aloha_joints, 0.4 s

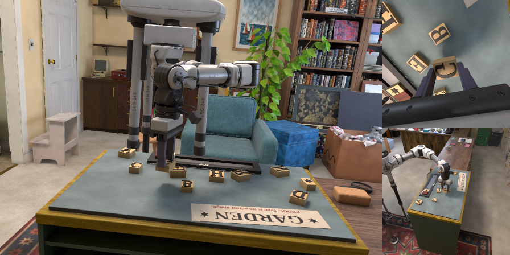R joints -62 94 90 105 87 89 62, 731 82 838, 1 1 -100, 97 -26 1, 45. Torso joints 558. Base. Camera 1524 185 1137, -97 -5 -25, -7 99 8
[-1.076, 1.642, 1.567, 1.825, 1.513, 1.556, 1.085, 0.41, 0.558, 0.000, 0.000, 0.000]

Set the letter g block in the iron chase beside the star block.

[-1.319, 1.633, 1.542, 2.158, 1.510, 1.561, 0.847, 0.37, 0.559, 0.000, 0.000, 0.000]
